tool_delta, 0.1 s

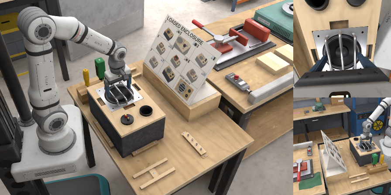R -112 946 1011, 0 100 0, -84 0 -55, 100. Base. Camera 1143, 1 70 71, 100 -2 0

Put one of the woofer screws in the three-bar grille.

R509493470500500500460 B500500500
